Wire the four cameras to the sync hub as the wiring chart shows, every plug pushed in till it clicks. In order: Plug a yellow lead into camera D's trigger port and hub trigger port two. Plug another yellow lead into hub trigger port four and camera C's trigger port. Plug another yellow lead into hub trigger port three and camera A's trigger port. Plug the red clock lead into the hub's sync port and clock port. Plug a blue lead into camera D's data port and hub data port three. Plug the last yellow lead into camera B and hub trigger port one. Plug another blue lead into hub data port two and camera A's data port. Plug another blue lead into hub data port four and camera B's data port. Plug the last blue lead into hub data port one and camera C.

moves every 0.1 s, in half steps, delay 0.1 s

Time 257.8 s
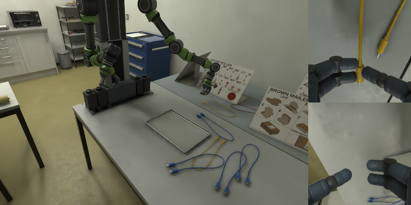C531 R435635508520597489583489555021t500480629i512518631m488518631e384612583 L609680578504599513428512431005t500512628i512490630m488490631e545590611

R497450500e501448498 L497446500e504444498
R497450500e500448500 L497448500e504444498
R497450500e501448498 L497448500e504444498
R497448500e501448498 L497446500e503446500
R497452500e500448500 L499450502e507442497
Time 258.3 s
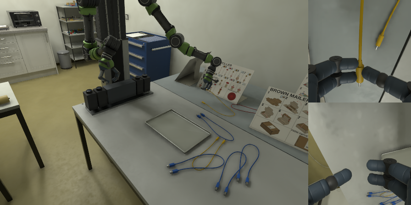C531 R435625508520597489583489555021t500480629i512518631m488518631e384600583 L609670577503599513428512431005t500512628i512490630m488490631e545579611

R497462500e498450503 L499460502e511440495
hold
hold
hold
hold
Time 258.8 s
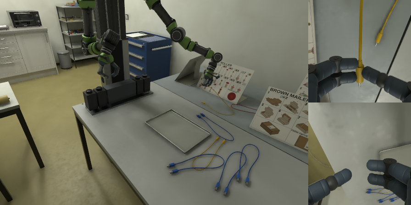C531 R435617508520597489583489555021t500480629i512518631m488518631e384591584 L610662578504599513428512431005t500511628i512490630m488490631e546569611

L497496500
hold
hold
R490504500501508498500 L497498500500500497500
R480512498501518498500 L498498499497500493500
R464528492502534497500 L497496498495502489500
